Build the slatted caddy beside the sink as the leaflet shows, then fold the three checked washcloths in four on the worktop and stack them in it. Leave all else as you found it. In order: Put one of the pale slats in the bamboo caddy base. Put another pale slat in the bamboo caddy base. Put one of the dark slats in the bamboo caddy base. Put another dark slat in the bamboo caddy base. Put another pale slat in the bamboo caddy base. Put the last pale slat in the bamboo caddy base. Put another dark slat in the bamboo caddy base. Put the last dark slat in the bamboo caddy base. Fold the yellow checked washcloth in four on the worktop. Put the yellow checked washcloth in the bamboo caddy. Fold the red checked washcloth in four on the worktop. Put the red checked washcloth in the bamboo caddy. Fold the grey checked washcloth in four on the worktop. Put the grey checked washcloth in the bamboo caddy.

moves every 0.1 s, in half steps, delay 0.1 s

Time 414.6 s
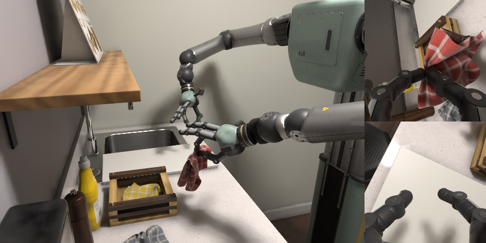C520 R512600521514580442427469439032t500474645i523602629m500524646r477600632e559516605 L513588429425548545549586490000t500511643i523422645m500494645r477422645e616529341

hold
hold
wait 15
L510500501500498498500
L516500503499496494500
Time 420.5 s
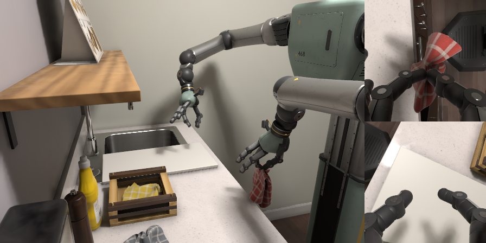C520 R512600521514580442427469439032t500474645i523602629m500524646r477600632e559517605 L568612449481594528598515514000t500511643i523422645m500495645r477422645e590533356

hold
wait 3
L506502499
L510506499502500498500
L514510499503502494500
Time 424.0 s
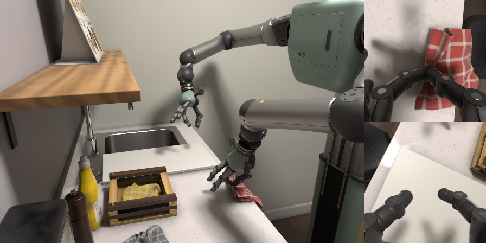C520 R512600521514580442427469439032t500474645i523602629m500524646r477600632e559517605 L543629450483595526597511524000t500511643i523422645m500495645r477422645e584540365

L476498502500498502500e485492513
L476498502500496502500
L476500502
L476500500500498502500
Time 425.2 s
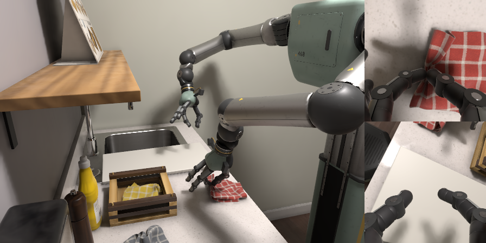C520 R512600521514580442427469439032t500474645i523602629m500524646r477600632e559517605 L523629451479595524594513530000t500511643i523422645m500495645r477422645e576539373

L474498498500498502500
L480498498500498502500
L490500497
hold
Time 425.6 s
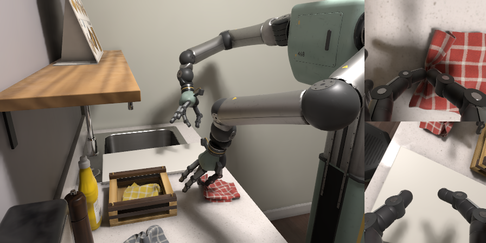C520 R512601521514580442427469439032t500474645i523602629m500524646r477600632e559517605 L519630451478595524594514531000t500511643i523422645m500495645r477422645e574538374

L502498498
hold
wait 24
L500496498
L496492500500498502500
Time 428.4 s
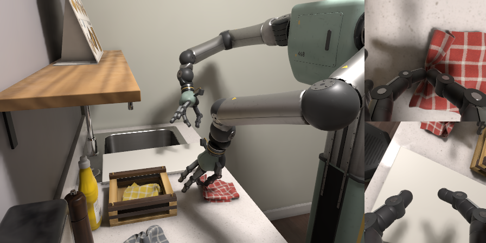C520 R512600521514580442427469439032t500474645i523602629m500524646r477600632e559517605 L518629451478595524594514531000t500511643i523422645m500495645r477422645e574538374

L492488499499498506500
L490484499499500508500
L486482497499500508500
L484482495499498506500
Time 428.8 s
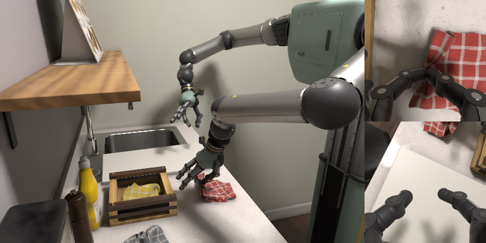C520 R512600521514580442427469439032t500474645i523602629m500524646r477600632e559517605 L516627451474594523593518532000t500511643i523422645m500495645r477422645e574537374

L480484494499498506500
L478486494497498506500
L478490494497500506500
L476490494
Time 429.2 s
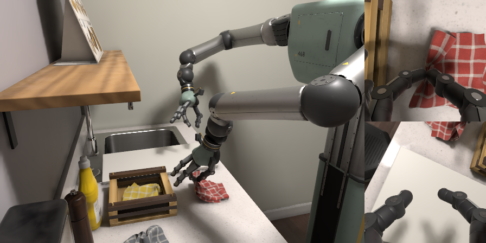C520 R512600521514580442427469439032t500474645i523602629m500524646r477600632e559517605 L510624450470593522592523532000t500511643i523422645m500495645r477422645e573536374

L476490494500500504500
L474490494
L476490494500500504500
L476488494500500504500e489488509
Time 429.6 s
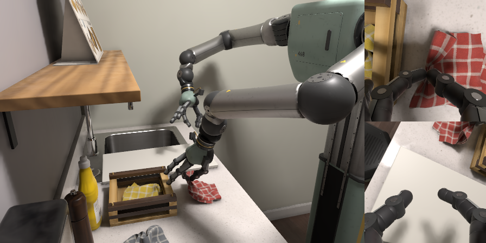C520 R512600521514580442427469439032t500474645i523602629m500524646r477600632e559517605 L505622449468592521591524532000t500511643i523422645m500495645r477422645e572535375

L477490492500500504500
L475490492498500504500
L475492492498500504500
L474492494500500504500
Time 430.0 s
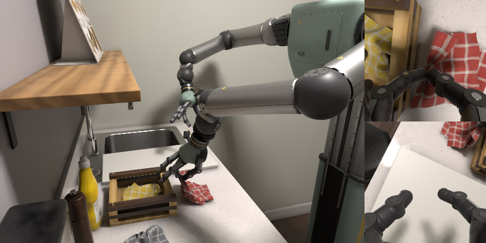C520 R512600521514580442427469439032t500474645i523602629m500524646r477600632e559516605 L499621447466592520591527532000t500511643i523422645m500495645r477422645e570533377

L476494494500502504500
L477494492500502504500
L475496492500502504500
L475496492500502504500
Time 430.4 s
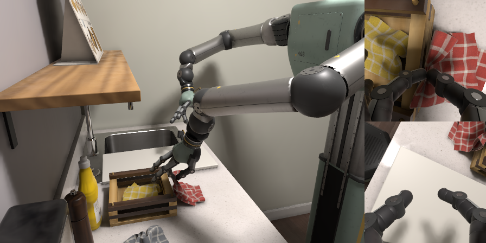C520 R512600521514580442427469439032t500474645i523602629m500524646r477600632e559516605 L493620446464591520591529531000t500511643i523422645m500495645r477422645e569532378

L475496492500502504500
L475496492
L475496492502502504500e491494511
L475496490e491492511
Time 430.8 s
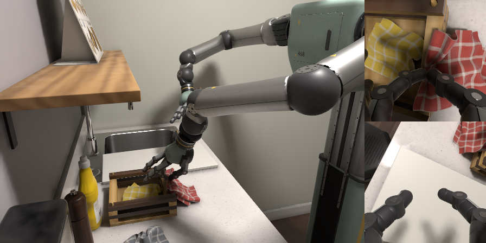C520 R512600521514580442427469439032t500474645i523602629m500524646r477600632e559516605 L487619445462590521590531530000t500511643i523422645m500495645r477422645e568532381

L475496490500502504500
L477496492500502504500
L476498494500502504500
L475496492500502504500
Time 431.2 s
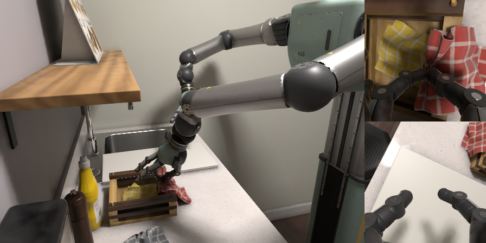C520 R512600521514580442427469439032t500474645i523602629m500524646r477600632e559516605 L481619443460589521590533528000t500511643i523422645m500495645r477422645e566530382

L477498490500502504500
L477498492500502504500
L477498492
L477498492500502504500
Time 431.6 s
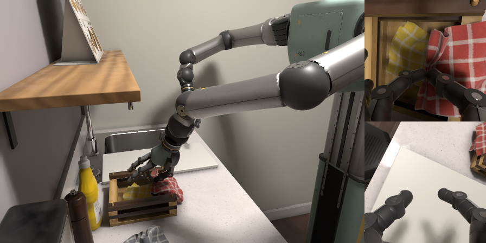C520 R512600521514580442427469439032t500474645i523602629m500524646r477600632e559516605 L475619441459588522590535527000t500511643i523422645m500495645r477422645e564530386

L479498492
L479500492500502504500
L477498492500502504500
L479498492500504502500
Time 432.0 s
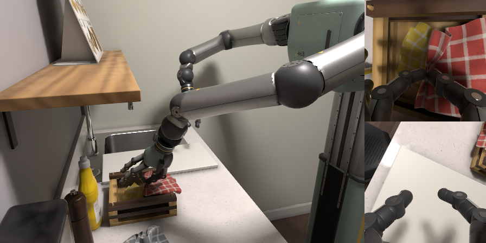C520 R512600521514580442427469439032t500474645i523602629m500524646r477600632e559516605 L470620440457588522589537525000t500511643i523422645m500495645r477422645e563530388

L477498492502504502500
L477498490502502504500
L479500492500502504500
L479500492
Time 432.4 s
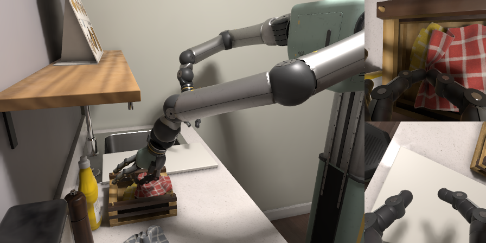C520 R512601521514580442427469439032t500474645i523602629m500524646r477600632e559516605 L464620438456587524589539523000t500511643i523422645m500495645r477422645e562530393

L478498494500502504500
L481496492500502504500
L487496493500502502500
L493496493
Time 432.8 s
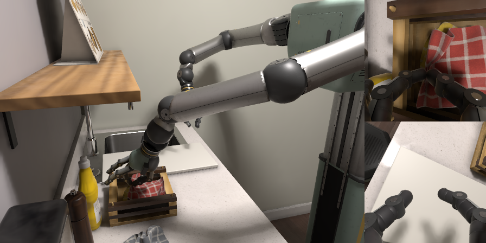C520 R512601521514580442427469439032t500474645i523602629m500524646r477600632e559516605 L459620437455586524589540522000t500511643i523422645m500495645r477422645e560530399

hold
hold
L504498498
hold
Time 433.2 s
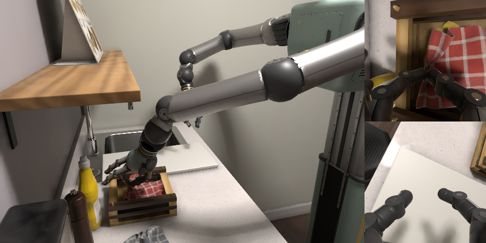C520 R512600521514580442427469439032t500474645i523602629m500524646r477600632e559516605 L458620437455586524589540521000t500511643i523422645m500495645r477422645e559530401

hold
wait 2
L506496499
L508496499
hold
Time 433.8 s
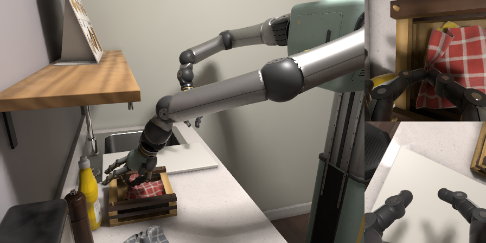C520 R512600521514580442427469439032t500474645i523602629m500524646r477600632e559516605 L458620437455586524589540521000t500511643i523422645m500495645r477422645e559530401

hold
hold
L500500498500502502500
L496504498500504502500
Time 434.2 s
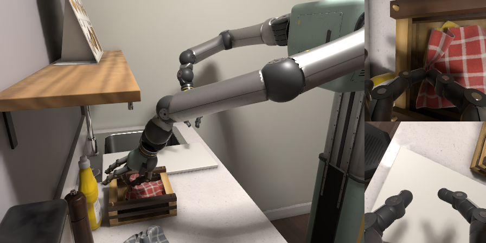C520 R512600521514580442427469439032t500474645i523602629m500524646r477600632e559516605 L458620437455586524589541521000t500511643i523422645m500495645r477422645e559530401

L494506497500506504500
L492508497499508506500
L492512497499506506500
L496514498500506504500
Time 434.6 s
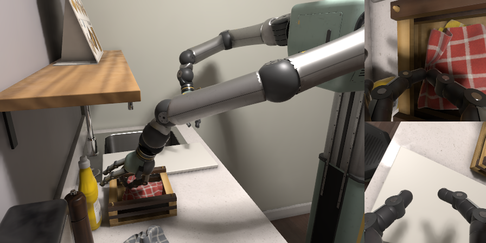C520 R512601521514580442427469439032t500474645i523602629m500524646r477600632e559516605 L456622436454585526589543517000t500511643i523422645m500495645r477422645e559531404

L498514498
L500512498500504502500e498510546
L502508498
L502504496498502504500
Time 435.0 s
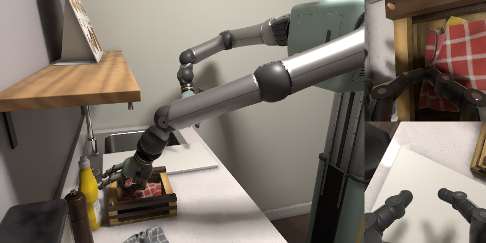C520 R512601521514580442427469439032t500474645i523602629m500524646r477600632e559516605 L454626436454584527589544514000t500511643i523422645m500495645r477422645e558534412

hold
hold
hold
hold
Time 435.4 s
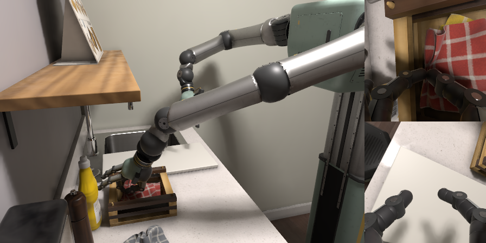C520 R512600521514580442427469439032t500474645i523602629m500524646r477600632e559517605 L454627436452584527588546513000t500511643i523422645m500495645r477422645e558534414

hold
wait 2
Lt500513502m500493502
Lt500517502
hold
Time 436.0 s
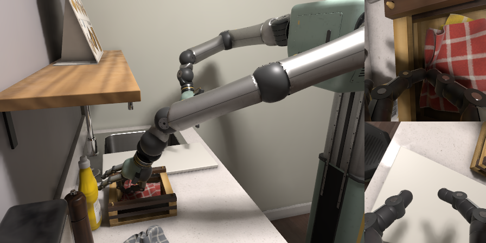C520 R512600521514580442427469439032t500474645i523602629m500524646r477600632e559517605 L454627436453584527588546513000t500512643i523422645m500494645r477422645e558534414

Lm500494501
hold
hold
hold
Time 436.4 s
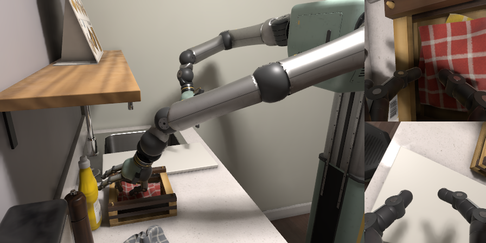C520 R512600521514580442427469439032t500474645i523602629m500524646r477600632e559517605 L454627436452584527588546513022t500527645i523422645m500487646r477422645e558534414

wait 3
L508494499
L508490499
L510482499
L510478499502500500500
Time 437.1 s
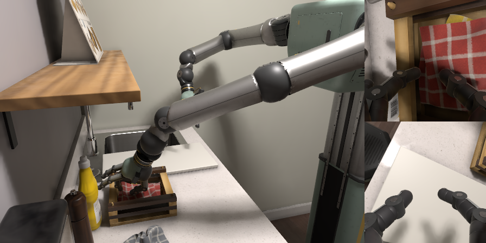C520 R512601521514580442427469439032t500474645i523602629m500524646r477600632e559517605 L454625436452584527588546513023t500527645i523422645m500487646r477422645e558533411

L508474497
L508474499
L512472499
L514470499500502498500
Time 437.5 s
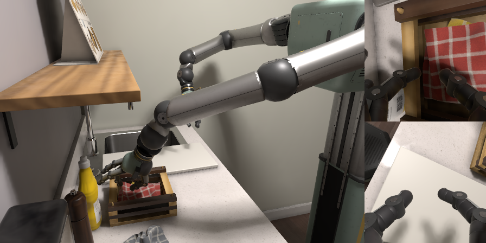C520 R512600521514580442427469439032t500474645i523602629m500524646r477600632e559517605 L454621436452584527588546513023t500527645i523422645m500487646r477422645e558531405

L516466497
L522466498500502498500
L525464494
L527462492500502498500e503474466
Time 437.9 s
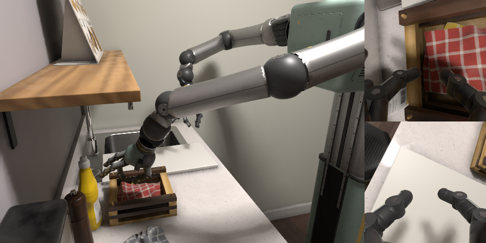C520 R512601521514580442427469439032t500474645i523602629m500524646r477600632e559517605 L458613436454584528589545512023t500527645i523422645m500487646r477422645e560527394

L531468489500504496500
L537472485498506496500
L544476480498508496500
L548478474496510496500
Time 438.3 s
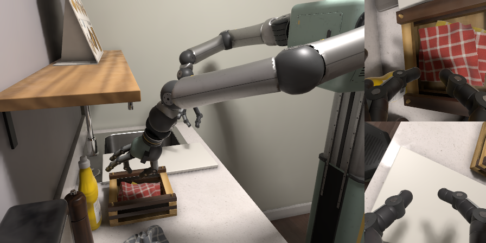C520 R512601521514580442427469439032t500474645i523602629m500524646r477600632e559516605 L465607433457586529590543508023t500527645i523422645m500487646r477422645e563522384

L553480471496512496500
L553480473496512496500
L553480473496510496500
L553480473496510496500
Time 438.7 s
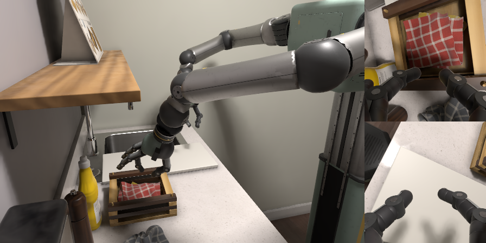C520 R512600521514580442427469439032t500474645i523602629m500524646r477600632e559516605 L476603427461588529591541499023t500527645i523422645m500487646r477422645e568518373

L551480472497510494500
L551480472499512494500e519478470
L551480472498512496500e521476468
L553480471496510496500
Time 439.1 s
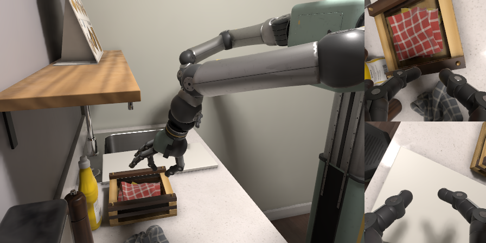C520 R512601521514580442427469439032t500474645i523602629m500524646r477600632e559516605 L485599422466589530592538492023t500527645i523422645m500487646r477422645e572515367

L551480472496510496500
L546482476496510496500
L534486481
L523492488498504498500
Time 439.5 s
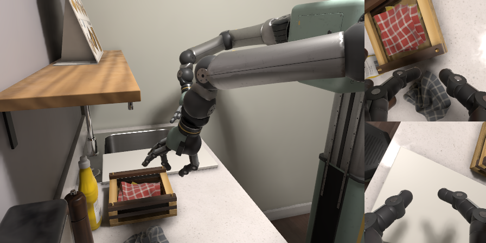C520 R512600521514580442427469439032t500474645i523602629m500524646r477600632e559517605 L495595417470591530592535484023t500527645i523422645m500487646r477422645e579511360

L512496495
hold
hold
hold
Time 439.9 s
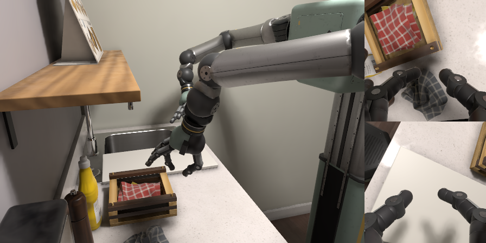C520 R512600521514580442427469439032t500474645i523602629m500524646r477600632e559517605 L497595416471591529592535483023t500527645i523422645m500487646r477422645e580510358

hold
L502498498
hold
L502500498
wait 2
L500502496502498498500t500496500i500481488m500492500r500480488
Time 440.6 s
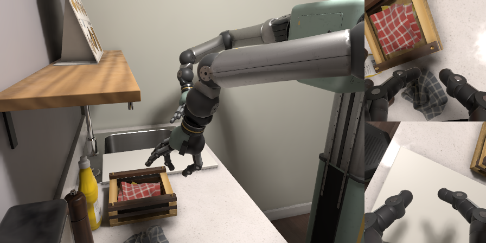C520 R512600521514580442427469439032t500474645i523602629m500524646r477600632e559517605 L496595416471591529592534483023t500527645i523422645m500487646r477422645e580510358

L499506494502494498500t500499500m500488500
L495512490502488498500t500503500m500486500r500483489
L491518485504484496500t500506500i500490492m500489500r500490493
L488524481507480495500i500493495r500494495
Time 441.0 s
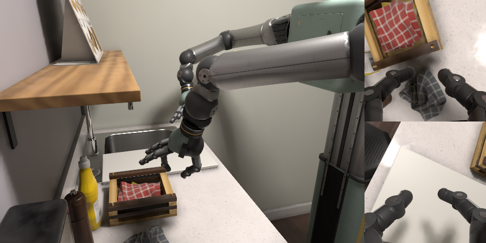C520 R512600521514580442427469439032t500474645i523602629m500524646r477600632e559517605 L495597415471591529593533488032t500526645i523405635m500477647r477404634e580511358

L486528479507476495500r500496497
L484532478505474494500i500498498
L484530478505476494500
L486530479507476495500i500499499
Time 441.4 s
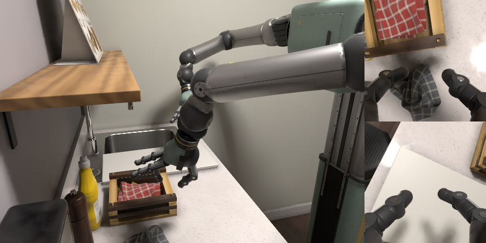C520 R512600521514580442427469439032t500474645i523602629m500524646r477600632e559517605 L491604410471591528596528507043t500531645i523399630m500470647r477397629e578517361

L486528481506476497500i500498498
L487530483504480496500
L487528485504482496500i500496497
L489528487504486498500
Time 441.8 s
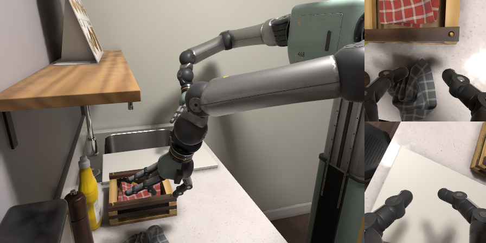C520 R512600521514580442427469439032t500474645i523602629m500524646r477600632e559517605 L488611406470591527594524524043t500532645i523401632m500470647r477397629e577521363

L491528489504488500500i500497497e489514515
L493528489502488500500i500499499
L491526489502490500500
L491524491502490498500
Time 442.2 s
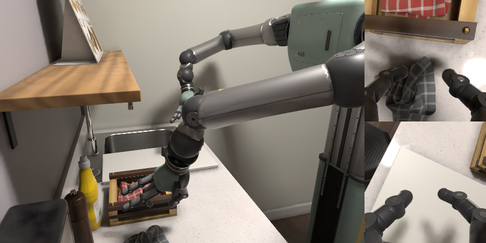C520 R512600521514580442427469439032t500474645i523602629m500524646r477600632e559516605 L485616404468591527592522532043t500532645i523397629m500470647r477397629e576524365

L495520493502492498500
L496514496502494500500
L498508498
hold
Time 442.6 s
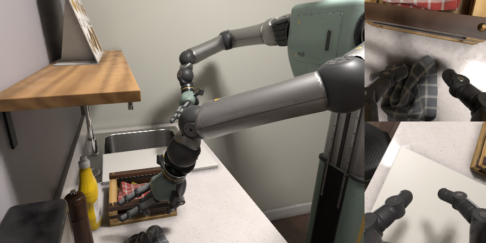C520 R512601521514580442427469439032t500474645i523602629m500524646r477600632e559517605 L483621403468591527590521538043t500532645i523397629m500470647r477397629e575527368

hold
hold
L502502498500500498500
L500508498500502496500
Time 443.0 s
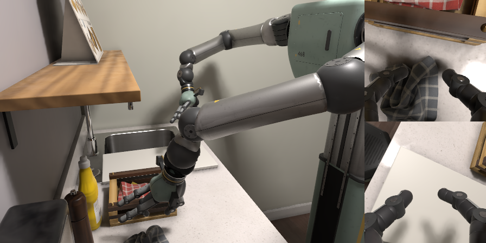C520 R512600521514580442427469439032t500474645i523602629m500524646r477600632e559517605 L483622403468591527590521538043t500532645i523397629m500470647r477397629e575527368

L496514500501506494500
L496520500501508494500
L494524499501510492500
L494524497499510490500
